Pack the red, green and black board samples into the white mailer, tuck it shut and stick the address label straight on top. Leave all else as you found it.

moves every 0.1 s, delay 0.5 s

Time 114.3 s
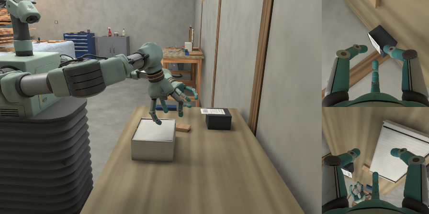C518 R506586484530595514410523538080t500452647i542524647m459524646e447537420 L539601576560538430475592529044t500530647i526485647m474485647e432571630

hold
L498498498
hold
hold
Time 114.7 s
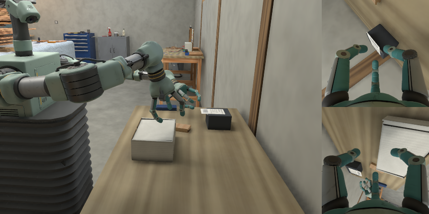C518 R508584483532593519416519551080t500452647i542524647m459524646e447539417 L542602575561538430475593529044t500530647i526485647m474485647e436572626

hold
hold
hold
L499497499
hold
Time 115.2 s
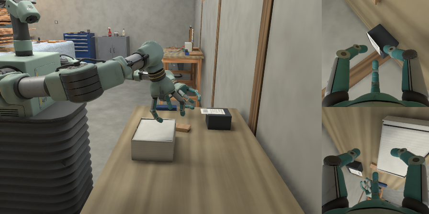C518 R508584483532593519416518551080t500452647i542524647m459524646e446540417 L542602574561538430475593529044t500530647i526485647m474485647e436572626

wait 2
L499498498t500499500i499501500m501501500
L502501494t500495500i495503500m505503500
L506503490
L509506486t500495500i495503500m505503500
L511507484t500495500i495503500m505503500
L511507484t500495500i495503500m505503500
L511506484t500495500i495503500m505503500
